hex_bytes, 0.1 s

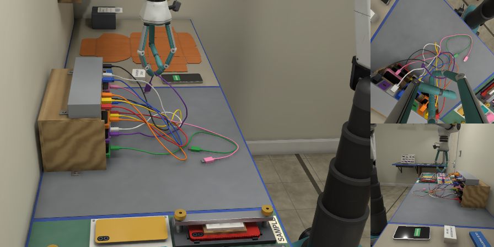R -58 536 1200, 0 100 -1, 33 -1 -94, 32, tips 0 53 154, 6 2 199, -7 2 199. Base. Camera 1596, 3 50 86, 100 -5 0

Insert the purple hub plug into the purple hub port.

80B83D8038127FD79CE77800800800800800800800800800800800800
